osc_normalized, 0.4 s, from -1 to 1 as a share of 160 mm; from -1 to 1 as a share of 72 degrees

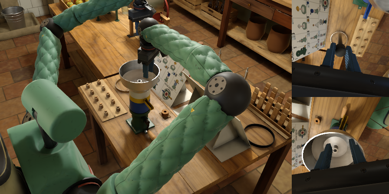R 556 181 392, 0 1 -100, -87 -49 0, 40. L 680 438 441, 0 0 -100, -100 6 0, 22. Base. Camera -12 -659 1112, 42 64 -65, 84 -55 0

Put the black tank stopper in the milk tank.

[0.001, -0.606, -0.091, 0.000, 0.000, 0.000, 0.28, -0.323, -0.463, 0.238, 0.000, 0.000, 0.000, 1.00, 0.000, 0.000, 0.000]
